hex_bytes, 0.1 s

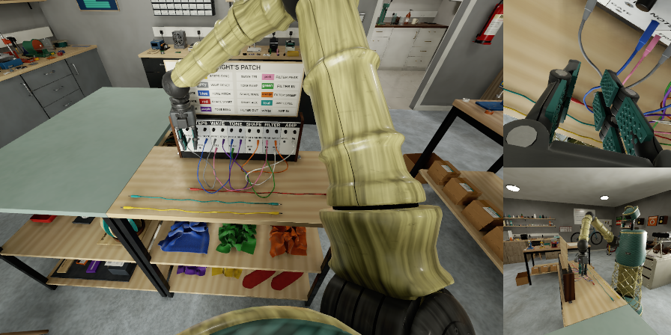R -244 468 699, 0 100 1, 99 0 13, 28. Base. Head -37 40. Camera 622, 0 65 76, 100 0 0

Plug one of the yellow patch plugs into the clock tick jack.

7626F48508067F5642BF8800800800800800
